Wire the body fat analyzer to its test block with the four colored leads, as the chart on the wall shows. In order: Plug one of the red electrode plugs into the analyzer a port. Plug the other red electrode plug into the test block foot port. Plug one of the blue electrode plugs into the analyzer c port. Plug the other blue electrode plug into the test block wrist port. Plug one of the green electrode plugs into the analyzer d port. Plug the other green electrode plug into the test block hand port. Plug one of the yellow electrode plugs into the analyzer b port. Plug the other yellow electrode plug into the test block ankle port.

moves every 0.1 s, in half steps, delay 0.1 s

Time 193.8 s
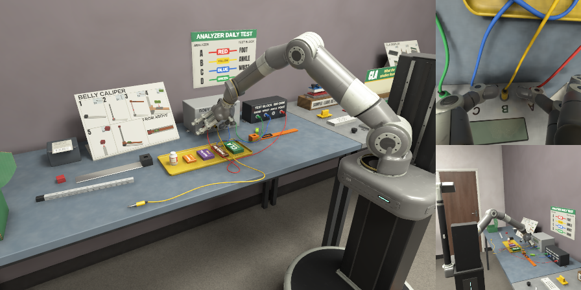C525 R497640597468586540413490452031t500470657i530623659m500525660r470625657e573533503

R504454458500494500500t500498502
R491448431499484498500t500505500
R477450407500476496500t500507500
R467458396500472496500
R460464391500470496500
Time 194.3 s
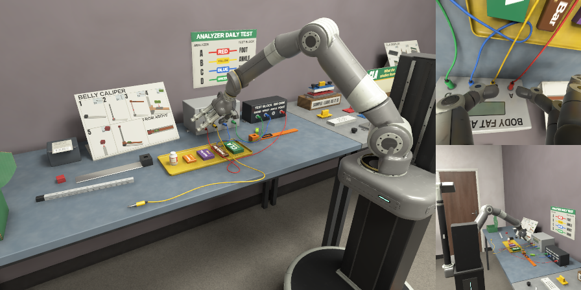C525 R495628580464586536420491440029t500471658i530623659m500524660r470625657e579522494

R461464390502468495500
R461464388503468496500
R456466388501468497500
R453470390503468496500
R450472393503468496500
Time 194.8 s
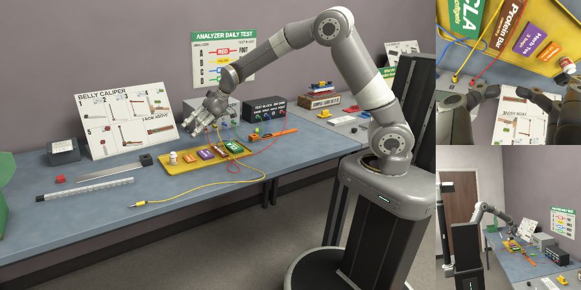C525 R484618549457587526442496419027t500473658i530623659m500524660r470625657e586513483

R447476392503468496500
R445478393505470497500
R444480394506470499500
R443478392506468499500e488502470
R444480394505468497500
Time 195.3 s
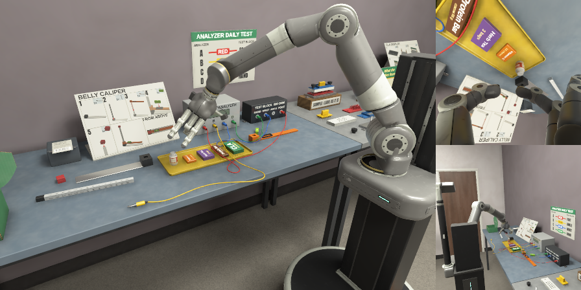C525 R468611516453587516471502404027t500474658i530623659m500524660r470625657e585511473

R444484391504468498500
R447498392502468499500
R450516393496466497500
R452536399491464495500
R454548402488464493500
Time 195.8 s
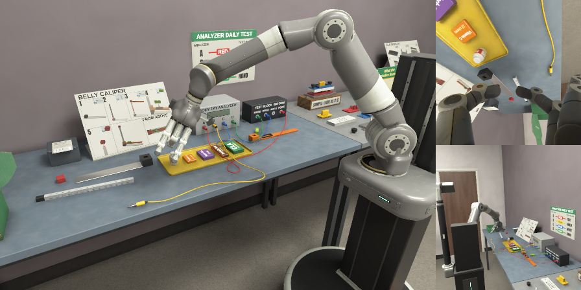C525 R455612488452588503500503400027t500474658i530623659m500524660r470625657e580514470

R457554403484464495500
R459554402483464497500
R462550409485466501500
R465544419487470502500
R475534439489478501500
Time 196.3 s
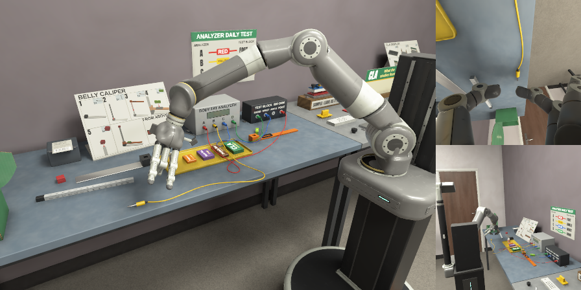C525 R444626461460589477532491406027t500474658i530623659m500524660r470625657e566528475

R482524458492484502500
R490512480495492503500
R497504495496498502500
hold
hold
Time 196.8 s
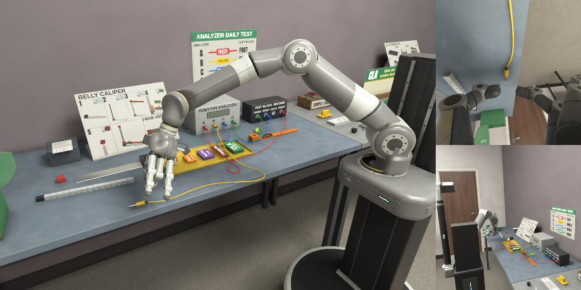C525 R441630453462587469542486410027t500474658i530623659m500524660r470625657e560535478

hold
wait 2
R494518496
R487536491
R480554487501500497500
R478558486
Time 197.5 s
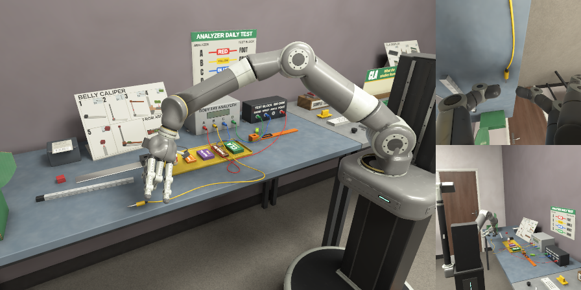C525 R439634452462587469542486410027t500474658i530623659m500524660r470625657e558538477

R482552486500502500500
R489538492
R493524495
R496520495
hold
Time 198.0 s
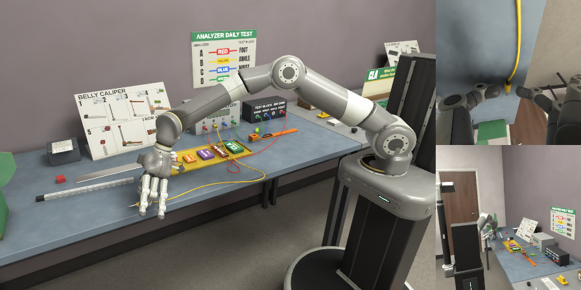C525 R435647450463587469541486410027t500474658i530623659m500524660r470625657e551547476

R499502498
hold
hold
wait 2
Rt500503500i500502498m500495500
hold
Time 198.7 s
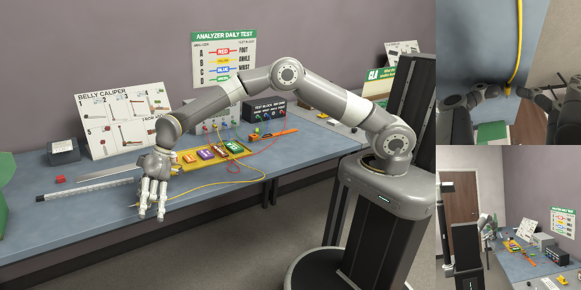C525 R435648449462587469541486410026t500474659i530623659m500523660r470625657e551548476

Rt500503499m500495500
Rt500504499m500495500
Rm500495500
Rt500504500m500495500
Rt500504500m500495500
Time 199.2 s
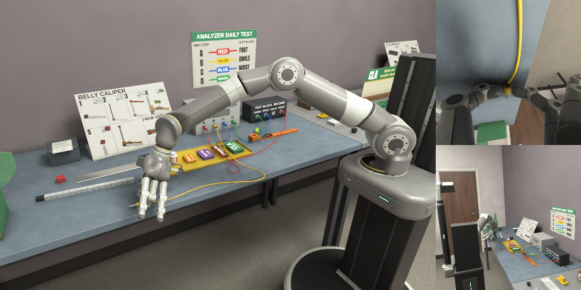C525 R435648449462587469541486410014t500478658i530622659m500516660r470625657e551548476

Rt500504500m500495500
Rt500504500m500495500
Rt500505500m500495500
Rt500502499i500502498m500496498
Rt500507495i500499500m500487492r500496503
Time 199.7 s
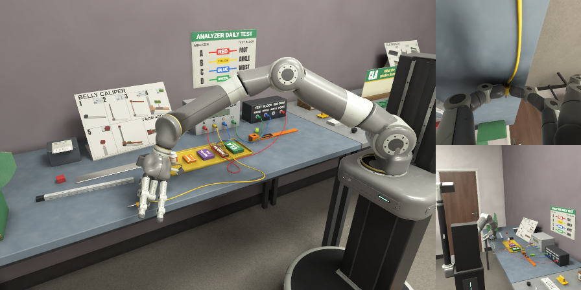C525 R435648449462587469541486410006t500482659i530622659m500511661r470625657e551548476

Rt500512491i500496503m500479485r500493506
Rt500514490i500494505m500477483r500493506
Rt500516490i500495504m500475483r500492506
Ri500496503r500492506
Ri500496503r500492506
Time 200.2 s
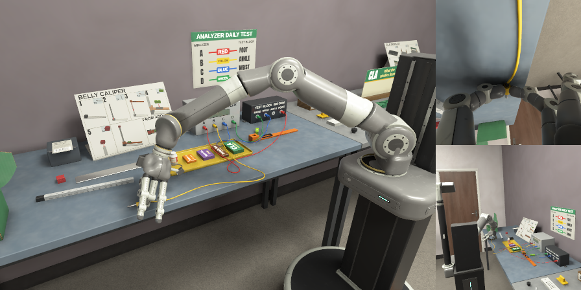C525 R435648449462587469541486410006t500482659i530613667m500511661r470615665e551548476

Rr500492505
Ri500497502r500492505
R500496500
R500486500r500493504
R500472500
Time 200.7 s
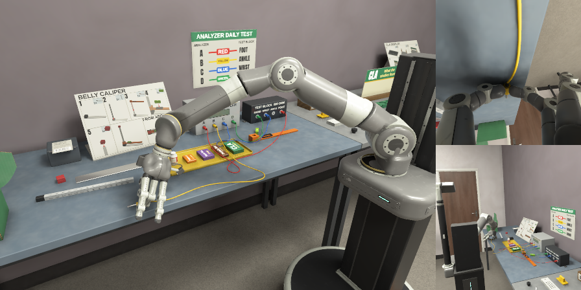C525 R435647449462587469541486410006t500482659i530608670m500511661r470605672e551547476

R500458500
R508442507502502499500
R521426516506506499500i500499500r500498501
R540410527509512500500e551420477
R554404538512518501500i500498501
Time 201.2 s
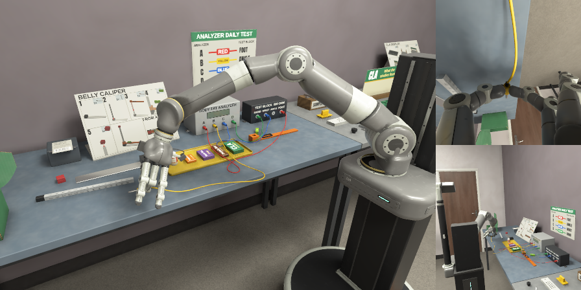C525 R439629453460588474536489407005t500482659i530606671m500511661r470599675e560534473

R562402545513520500500i500495503r500498500
R564404549514522502500
R565406551514522502500i500496502r500498501
R566406548513522503500r500498501
R568410549512522501500i500498501
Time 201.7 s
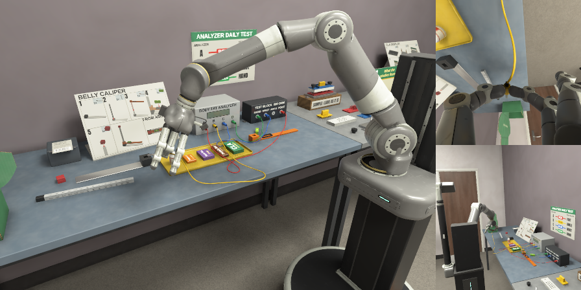C525 R455606465455589492519501402005t500482659i530601674m500511661r470597676e578515467

R577416552511520499500i500497501
R584426553508520498500
R590438556503520496500
R595448558499520494500i500497501
R601454560499520494500
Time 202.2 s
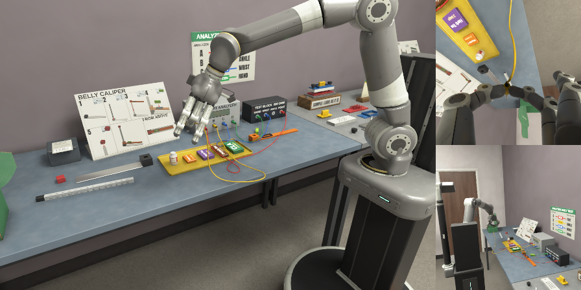C525 R477585480454588506500506400005t500482659i530598675m500511661r470595676e602502463

R602458557498518492500
R602458559498518492500
R600458558498518492500
R602458559498518492500
R602460559501520493500
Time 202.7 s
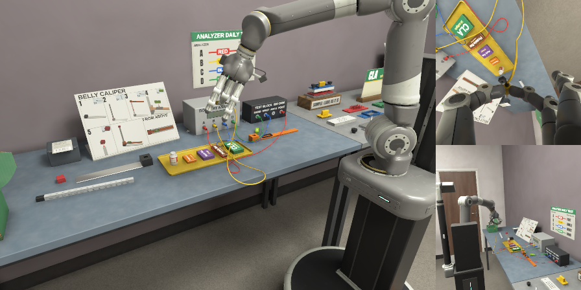C525 R508572498460591512482505402005t500482659i530595676m500511661r470595676e630496462

R601460560501520493500
R600468562498520492500
R599480570498520492500
R596500578501520493500
R590518583502520495500
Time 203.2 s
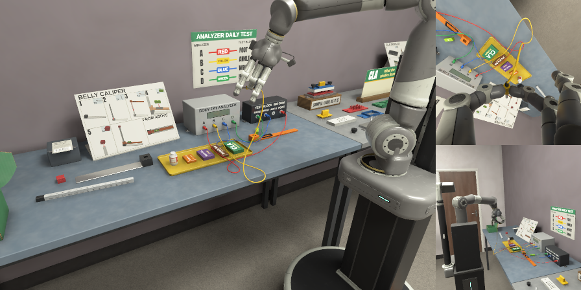C525 R533565515466592518466505406005t500482659i530595676m500511661r470595676e644496460

R583530587504520494500
R579536588504520494500
R578540586502520495500
R580542586505520496500
R578540586505520496500
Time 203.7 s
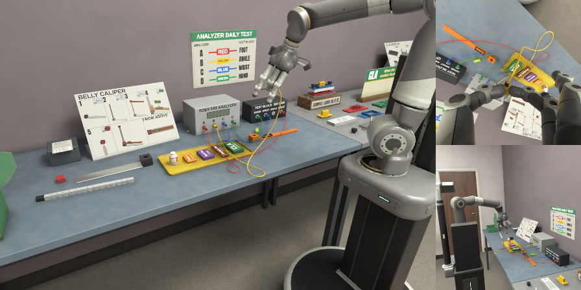C525 R558576541474593526448509415005t500482659i530595676m500511661r470595676e649497459

R578540586505520496500
R579540588505518497500
R578542586505518497500
R574540588504520500500
R570542593503520501500
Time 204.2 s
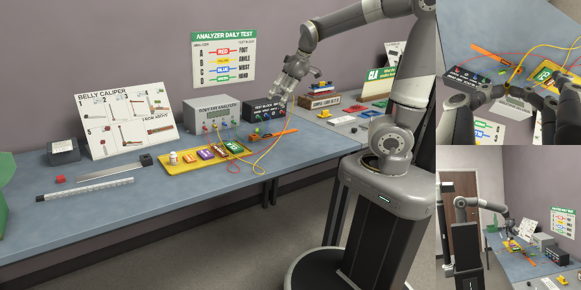C525 R579587566481593533433512426005t500482659i530595676m500511661r470595676e642496462

R564542598502518504500
R558544601502516508500
R554544605501516511500
R551546609499516512500e423522584
R545544609498516514500
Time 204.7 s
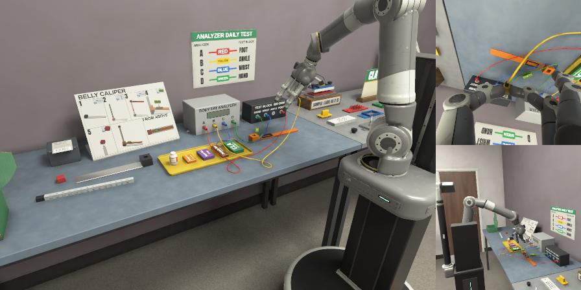C525 R593598590481592534423507437005t500482659i530595676m500511661r470595676e625498474

R541544616497516517500
R521538616496516515500
R493528613498514514500
R473516600500512513500
R465508579499510512500
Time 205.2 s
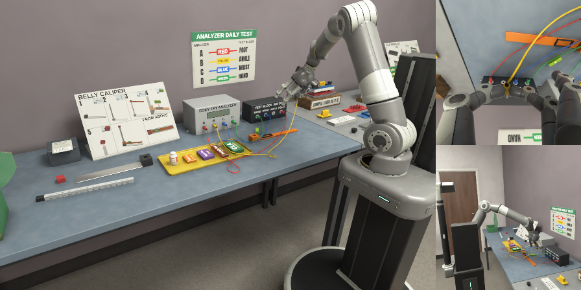C525 R598608621474591533414494449005t500482659i530595676m500511661r470595676e611510503

R472502552499508507500
R482500522
hold
hold
hold
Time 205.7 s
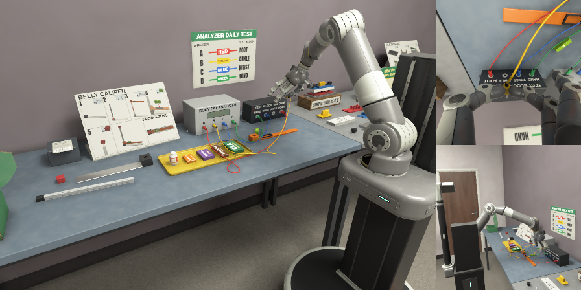C525 R594608630472590534412490453005t500482659i530595676m500511661r470595676e608517513

hold
R500500500501500502500
R498498501
hold
hold
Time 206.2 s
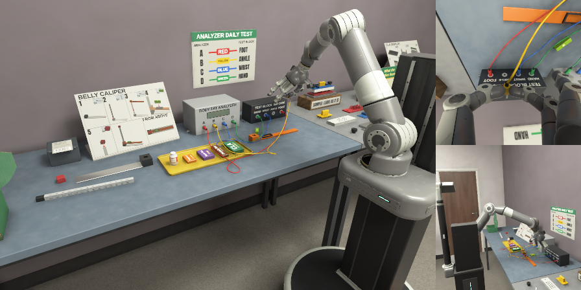C525 R593608630471589534413490453005t500482659i530595676m500511661r470595676e608516513

hold
hold
R501524497
R501552497
R499580498503500501500
R496596502e491524527
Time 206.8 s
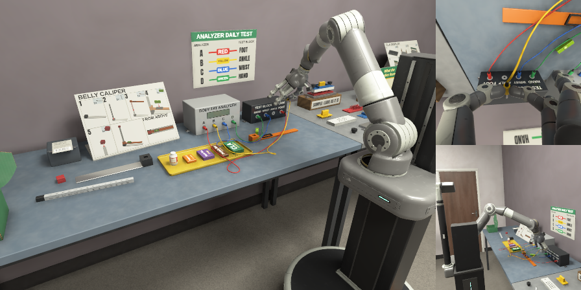C525 R593614630471590534413489453005t500482659i530595676m500511661r470595676e608518514

R490598516503502501500e486538540
R482590531503502501500e485546547
R481564538503500501500e487544542
R481536534
R490516520
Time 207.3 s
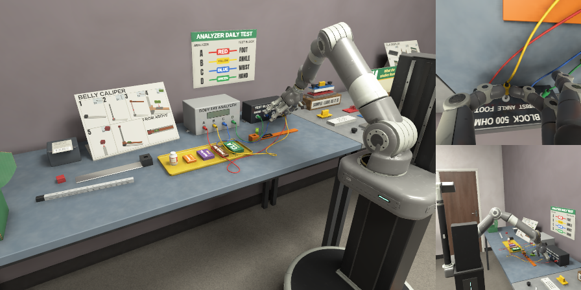C525 R590638636470589536412489453005t500482659i530595676m500511661r470595676e605528525

hold
hold
hold
hold
hold
hold
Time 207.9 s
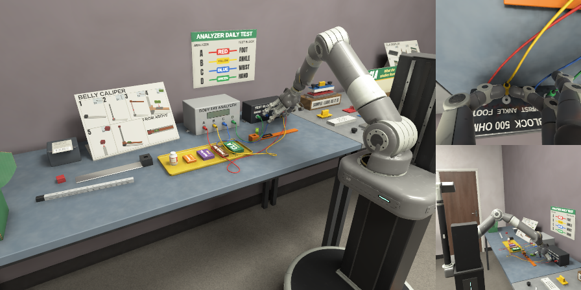C525 R589640638470588536412490453005t500482659i530595676m500511661r470595676e604531527

R498498501
R496498506
R495498509503500501500
R495500509
R495500509
R495500509
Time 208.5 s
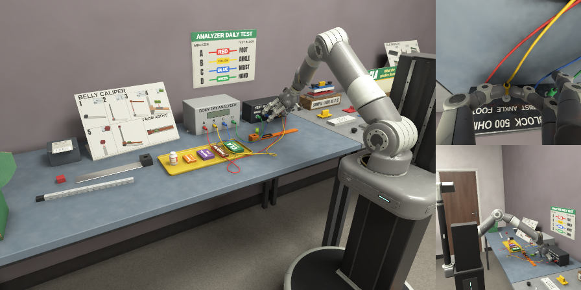C525 R587639641470588537412490453005t500482659i530595676m500511661r470595676e604532528

R495500509
R495500509
R494498510
R494498510500496500500
R495498509500494500500
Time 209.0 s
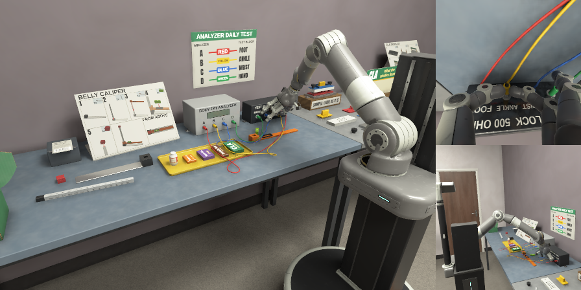C525 R586639643470588537413490452005t500482659i530595676m500511661r470595676e603533529

R494500510500494500500
R492498511501492502500
R491498513503492501500
R494498510500494500500
R494498505500496500500
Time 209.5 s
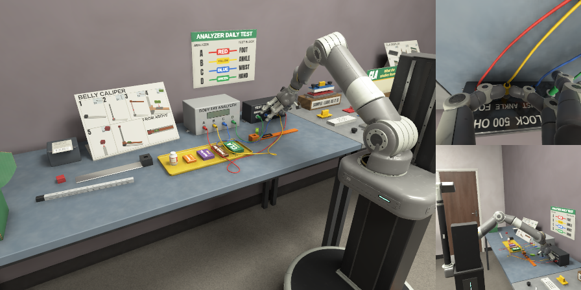C525 R585639645467588535416490447005t500482659i530595676m500511661r470595676e605536532

R494498505
hold
hold
R496498502t500509495m500486492
R497498499t500500501m500499500
R500498500t500498500m500501500
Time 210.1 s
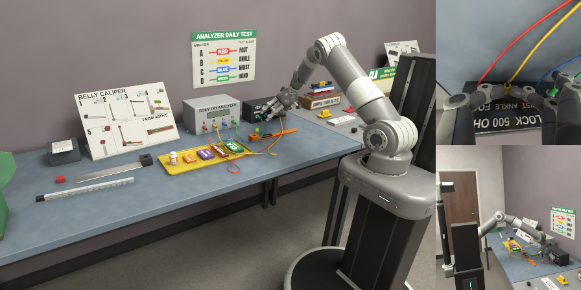C525 R585639645467588534416490446006t500482659i530595676m500511661r470595676e605536532

Rt500497500m500503500
R504502494503504501500t500496500m500505500
R508508485505508502500t500496499i500508496m500508499r500506497
R505510484504506503500t500499499i500518490m500505499r500517490
R503512487504504503500t500501499i500520488r500520488
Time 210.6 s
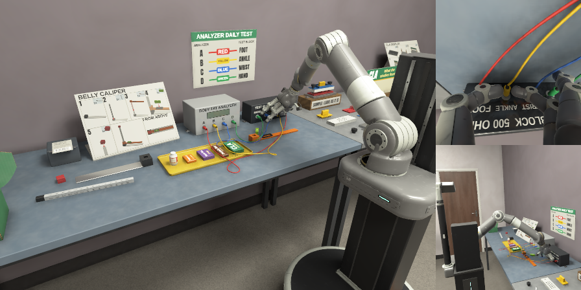C525 R586641643467587538415490449017t500478658i530603672m500518661r470601673e605533530

R504510494i500518488r500516490
R502504495500502500500t500502500i500512491r500512492
Ri500508494r500510493
Rt500501500i500504496r500507494
Ri500503498
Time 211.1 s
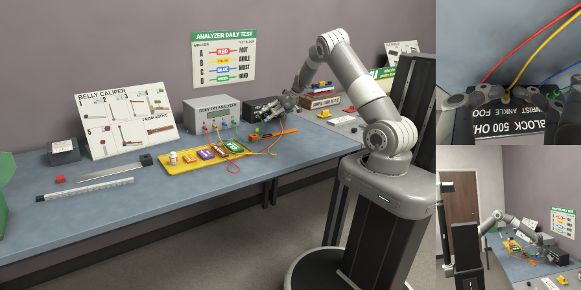C525 R586642642467586539414490450015t500480658i530623659m500518661r470623659e606532529

Rr500503497
Rr500505496
hold
Rt500504500m500495500r500502498
R499502503t500505500m500494499
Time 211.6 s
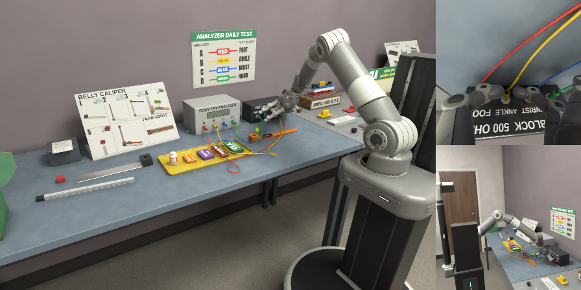C525 R586642642467586539414490450015t500480658i530625657m500518661r470625657e606532529

R498502505
Rt500504500m500495500
Rt500499500m500495500
Rt500498500m500498500
Rt500507496i500497503m500489494r500497503
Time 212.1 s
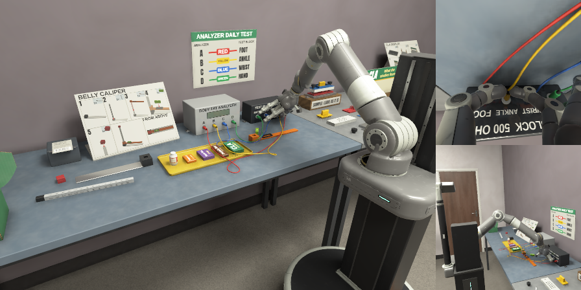C525 R586642642467586539414490450004t500484658i530625657m500511661r470624657e606533530

Rt500515492i500493506m500479486r500493506
Rt500520488i500493506m500472479r500493506
Ri500492506r500492506
Rt500519488i500492506r500492506
Ri500492506r500492506
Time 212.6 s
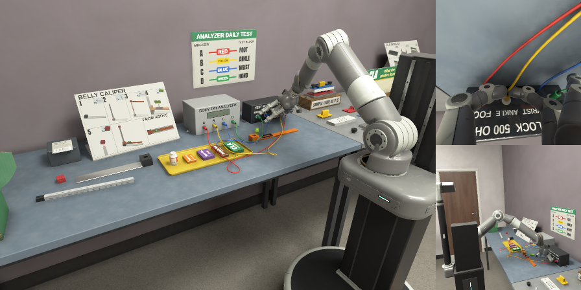C525 R586642642468586539414490451001t500486658i530616664m500510660r470616664e606533530

Ri500492505m500472480r500492505
Ri500509493m500472479r500509493
Ri500514489r500513489
Ri500515488r500515488
Ri500508493r500509492
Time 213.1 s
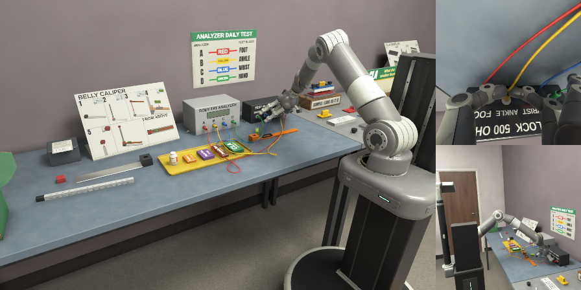C525 R586642642468586539414490451000t500486658i530622659m500510660r470621660e606533530

hold
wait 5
R496498502
R494498505
R491498509
R490496512
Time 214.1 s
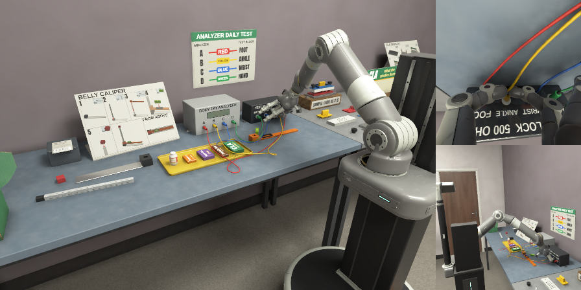C525 R586642642468586539414490451000t500486658i530626656m500510660r470626655e605533530

R489496514
R486496518
R486496518
R488496517
R489496514
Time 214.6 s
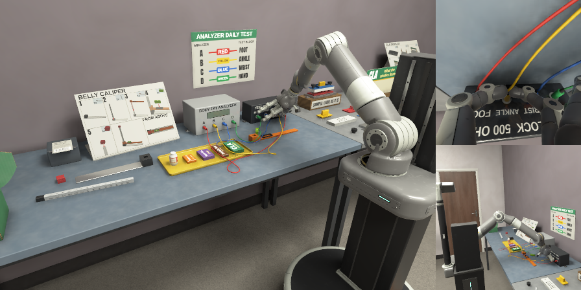C525 R585642645468586539413490451000t500486658i530626656m500510660r470626655e605535531

hold
hold
R494496505
R498498501
R499498498
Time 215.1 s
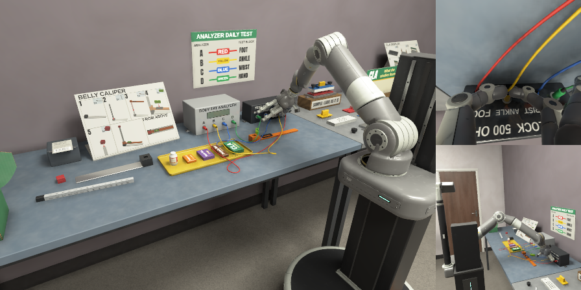C525 R585642645468586539414490451000t500486658i530626656m500510660r470626655e605535532

R503500496
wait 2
R499500498t500492501i500499501m500510500r500498502
R498500501t500481502m500521500
Rt500471501i500499501m500531499
Rt500471501m500522500
